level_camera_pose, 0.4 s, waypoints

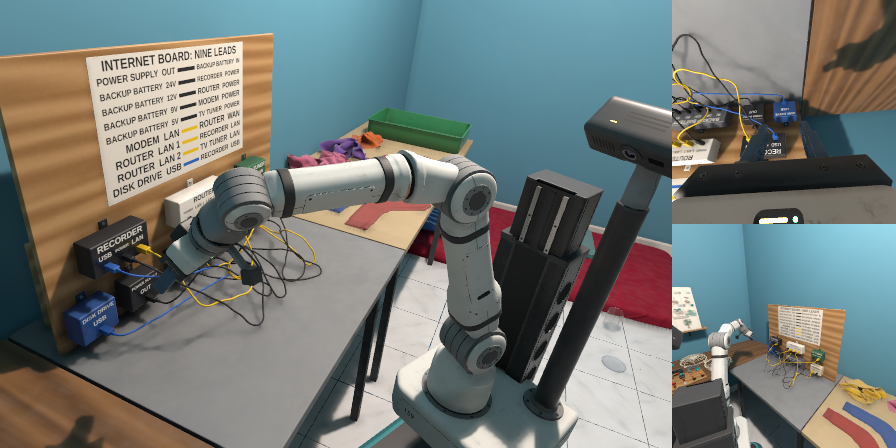R -225 450 613, -55 80 24, -40 0 -92, 45. Base. Camera 1457, 5 47 88, 100 -10 0
R444613403445580524460500408045 B500500500

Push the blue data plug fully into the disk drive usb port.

R447608404448582523460500408045
